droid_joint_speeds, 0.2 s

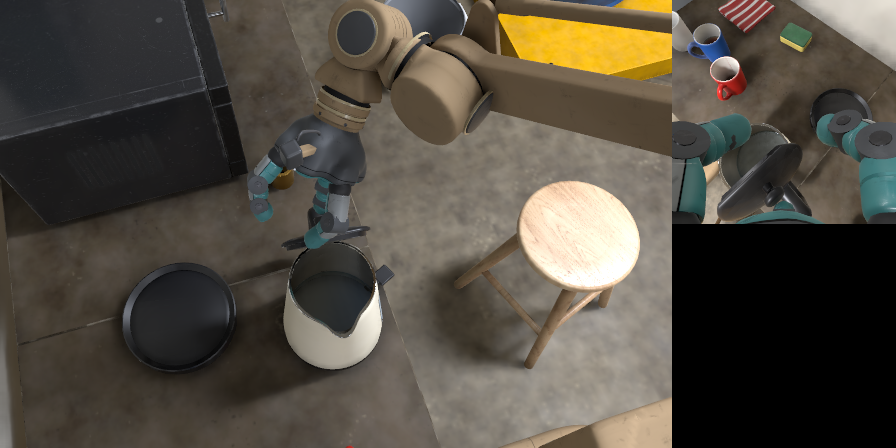R joints -31 43 118 47 98 22, 474 450 1204, -49 54 -68, 87 33 -37, 86, tips 0 -38 120, 33 19 120, -72 41 119. Torso joints 251. Camera 139 506 1890, 41 -13 -90, -29 -96 0

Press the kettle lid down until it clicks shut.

[-0.13, -0.25, 0.27, 0.01, -0.09, 0.09, 0.35, 0.000, 0.000, 0.000, 0.000, 0.000, 0.000, 0.000, 0.000, 0.000, 0.000]
